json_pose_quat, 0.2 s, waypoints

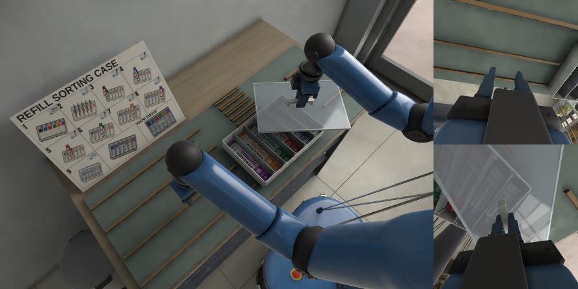R 428 -192 93, 0 0 -100, 66 -75 0, 13. L 473 267 108, 0 0 -100, -15 -99 0, 44. Base. Camera 246 394 830, 35 -34 -87, -76 -65 -5
{"right": {"position": [0.428, -0.192, 0.093], "rotation": [0.001, 0.936, 0.353, -0.001], "gripper": 0.013}, "left": {"position": [0.473, 0.267, 0.108], "rotation": [0.000, 0.997, -0.073, 0.000], "gripper": 0.044}, "base": [0.000, 0.000, 0.000]}

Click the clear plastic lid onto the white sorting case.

{"right": {"position": [0.430, -0.129, 0.092], "rotation": [0.000, 0.867, 0.499, 0.001], "gripper": 0.000}}
